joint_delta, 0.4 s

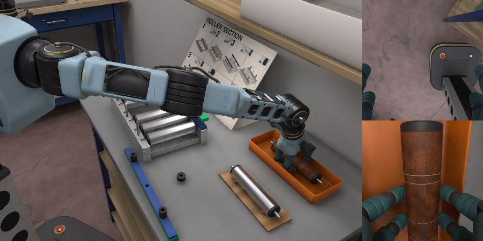R joints 84 80 -115 46 114 -47 -7, 419 -734 827, 29 -18 -94, 80 -50 34, 32, tips 18 -24 131, 19 24 131, -19 24 131, -19 -24 131. L joints 107 86 -96 137 -81 97 -39, 329 290 993, 0 0 -100, 0 -100 0, 112, tips 19 66 131, 19 -66 131, -19 -66 131, -19 66 131. Torso joints 674. Base. Camera -351 -765 1482, 71 39 -59, 48 -88 0

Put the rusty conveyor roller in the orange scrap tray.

R498498500497503501497509t500494500i500504500m500504500r500495500 B500500500
